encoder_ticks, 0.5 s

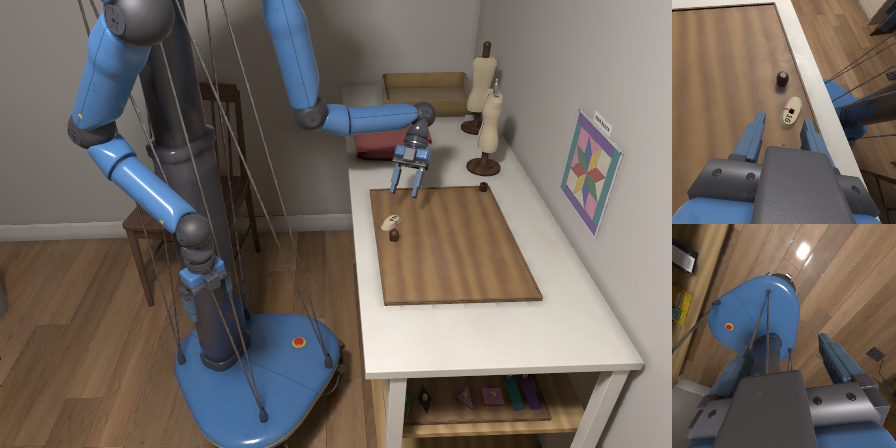R joints 2 -48 108 0 -60 13, 92 -216 772, 0 0 -100, -27 -96 0, 94. L joints 39 2 87 37 -111 -116, 382 298 891, 7 -67 -74, -100 -10 0, 52. Torso joints 793. Base. Camera 839 -885 1683, -41 70 -58, 88 48 -3
2075,1503,3275,2048,1366,2198,94,2493,2073,3040,2473,783,724,52,793,0,0,2048

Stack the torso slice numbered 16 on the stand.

2074,1502,3275,2048,1366,2199,94,2456,2076,2990,2464,770,653,52,793,0,0,2048
